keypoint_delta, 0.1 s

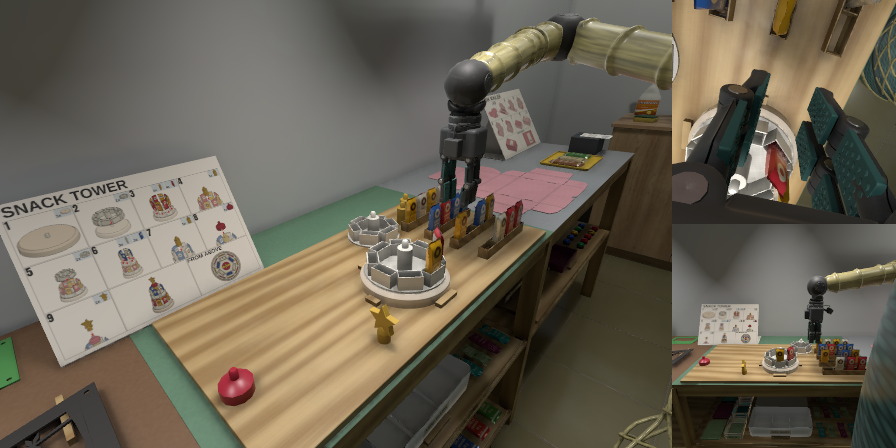R 256 292 751, 0 100 -1, 69 -1 -72, 34. Base. Camera 1246, -2 42 91, 100 5 0

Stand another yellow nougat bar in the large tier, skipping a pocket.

R525519542501501501501501501 B500500500
